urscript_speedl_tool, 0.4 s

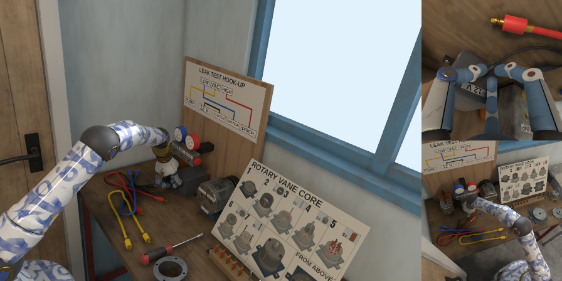R -93 686 1053, 18 94 28, -77 -4 64, 14, tips 0 -16 144, 12 7 143, -12 7 143. Base. Camera 1536, 4 41 91, 99 -10 0

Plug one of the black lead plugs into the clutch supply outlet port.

speedl(in_tool([0.002, 0.015, 0.014, 0.30, -0.56, 0.30]), a=5)
rq_move(205)
set_thumb([0.000, -0.022, 0.012])
set_index([0.032, 0.019, 0.018])
set_middle([-0.032, 0.018, 0.017])
set_base([0.000, 0.000, 0.000])
